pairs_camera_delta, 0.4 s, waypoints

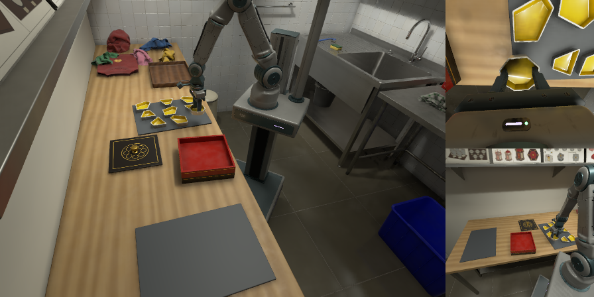R -136 -212 1332, -6 76 65, -41 -61 68, 52. Base. Camera 802, 6 -76 -64

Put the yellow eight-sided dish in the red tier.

position x=+16 y=+56 z=-97 rotation rx=+0.5 ry=-8.5 rz=-7.1 grip=+5 | base forward=+0 left=+0 turn_left=+0.0
